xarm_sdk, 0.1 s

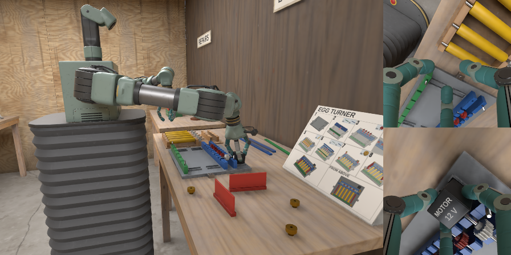R 596 -92 50, 24 9 -97, -96 -9 -25, 41, tips 0 -23 147, 28 14 147, -28 14 147. L 340 301 163, 0 0 -100, 47 88 0, 39, tips 0 27 146, 24 -14 147, -24 -14 146. Base. Camera 171 -1009 387, 22 95 -21, 97 -23 -2
right.set_servo_cartesian([595.7, -92.3, 49.6, -165.6, 3.5, -83.6])
right.set_gripper_position(245)
right.move_thumb(0.0, -22.7, 147.3)
right.move_index(27.8, 14.4, 147.2)
right.move_middle(-28.2, 13.9, 146.8)
left.set_servo_cartesian([339.6, 301.4, 162.8, -179.8, -0.1, 151.8])
left.set_gripper_position(231)
left.move_thumb(0.0, 27.2, 146.4)
left.move_index(23.6, -13.7, 146.7)
left.move_middle(-23.7, -14.0, 146.3)
base.move(0.0, 0.0, 0.0)

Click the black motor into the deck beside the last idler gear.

right.set_servo_cartesian([594.7, -93.2, 46.4, -165.7, 3.5, -83.7])
right.set_gripper_position(151)
right.move_thumb(0.0, -13.7, 144.3)
right.move_index(16.8, 12.4, 146.2)
right.move_middle(-13.2, 19.9, 140.8)
left.set_servo_cartesian([339.7, 301.2, 162.8, -179.9, -0.1, 151.8])
left.set_gripper_position(233)
left.move_thumb(0.0, 27.1, 146.4)
left.move_index(23.9, -13.3, 146.9)
left.move_middle(-23.8, -13.7, 146.1)
base.move(0.0, 0.2, 0.0)
